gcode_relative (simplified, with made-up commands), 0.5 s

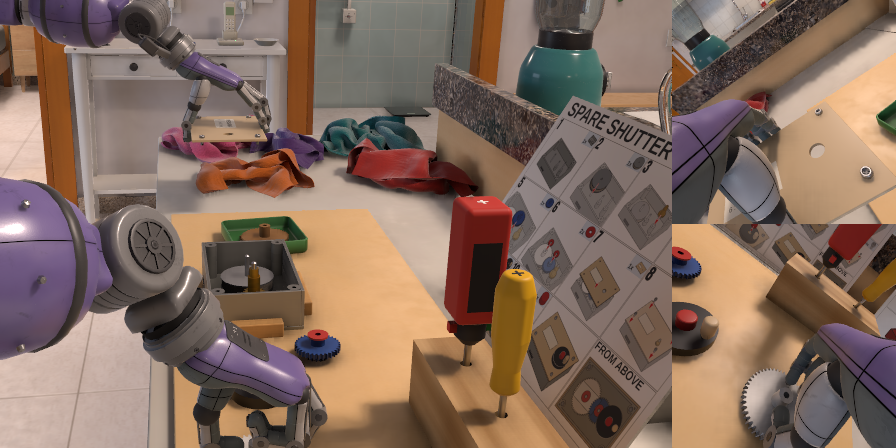R 478 -316 21, 0 0 -100, 100 1 0, 15, tips 18 26 106, 17 68 108, 7 44 74, -10 40 66. L 500 430 132, 11 -4 -99, -99 0 -11, 96, tips 15 16 120, 21 -112 120, 5 -113 121, -12 -112 119. Base. Camera 414 -905 445, 19 92 -33, 98 -19 3

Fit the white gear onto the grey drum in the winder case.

T1 G91 G1 X0.0 Y0.0 Z0.0 A0.0 B0.0 C0.0 S6.2
T1 M100 (thumb) 0.0 5.0 0.0
T1 M100 (index) 0.7 -6.5 -0.6
